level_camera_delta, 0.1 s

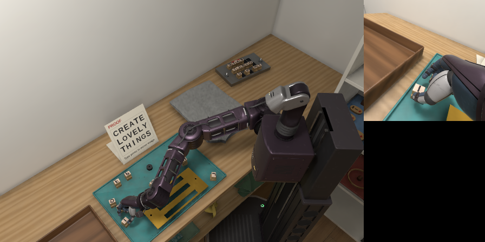R -211 1189 526, -29 88 -36, -79 -1 62, 22, tips 13 15 105, 12 63 106, 6 37 62, -8 34 55, -18 33 50. Base. Camera 1246, 0 76 65, 100 -1 0

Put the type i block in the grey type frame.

R501501501500500500501t500500500i500500500m500500500r500500500l500500500 B500500500
